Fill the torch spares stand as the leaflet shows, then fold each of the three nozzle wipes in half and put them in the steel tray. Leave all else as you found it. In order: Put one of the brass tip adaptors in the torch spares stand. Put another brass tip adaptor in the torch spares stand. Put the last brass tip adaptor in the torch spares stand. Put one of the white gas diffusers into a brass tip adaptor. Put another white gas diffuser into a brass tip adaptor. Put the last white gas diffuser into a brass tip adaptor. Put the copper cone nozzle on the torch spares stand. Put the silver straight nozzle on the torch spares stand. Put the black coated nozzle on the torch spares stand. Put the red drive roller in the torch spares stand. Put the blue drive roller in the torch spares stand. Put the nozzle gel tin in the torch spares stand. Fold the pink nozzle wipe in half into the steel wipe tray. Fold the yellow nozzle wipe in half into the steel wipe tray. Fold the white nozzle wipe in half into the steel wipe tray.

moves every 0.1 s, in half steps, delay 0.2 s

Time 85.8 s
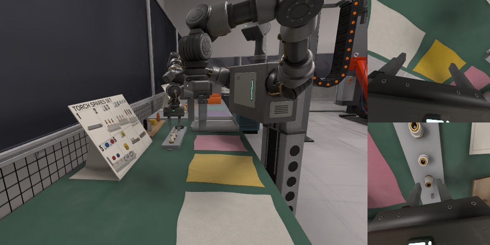C513 R486574519500600500400500509039e489479575 L510538399500600500477500597110e570458385

R497460512
R493470518
R489480531
R486488541
R483496555
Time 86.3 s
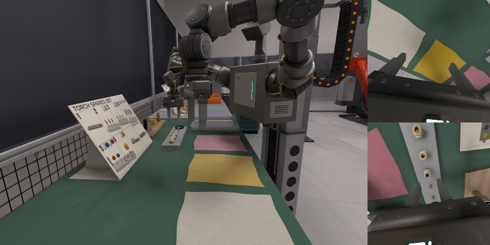C513 R485562521500600500400500509039e492472579 L510538399500600500477500597110e570458385

R479500567
R474502581
R470502592e514500577
R467502596e518500579
R467502596e518504577
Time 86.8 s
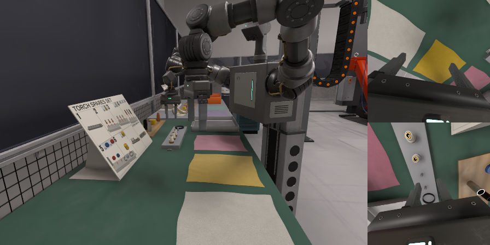C513 R480561537500600500400500509039e493471593 L510538399500600500477500597110e570458385

R469502596e520508575
R469502596e523506569
R469502598
R469500596
R469502596
